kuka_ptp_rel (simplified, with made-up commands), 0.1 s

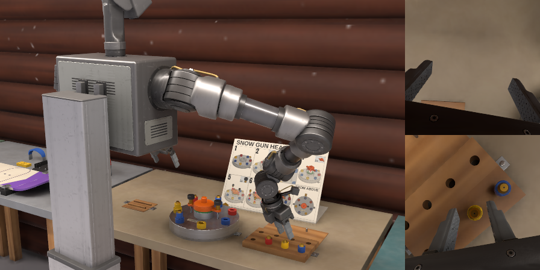R joints 63 59 -114 112 -34 -52 -32, 418 -404 75, 39 -16 -91, -39 -92 0, 40. L joints 83 39 -114 109 -51 -40 -28, 549 261 173, 47 0 -88, 0 -100 0, 110. Torso joints 925. Base. Camera -961 -1136 788, 76 60 -23, 62 -79 -1

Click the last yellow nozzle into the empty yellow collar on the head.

R: PTP_REL {A1 -0.52, A2 -0.39, A3 -0.11, A4 -0.82, A5 0.96, A6 0.14, A7 -0.66}
L: PTP_REL {A1 -0.02, A2 0.02, A3 0.01, A4 -0.12, A5 0.10, A6 0.10, A7 -0.15}
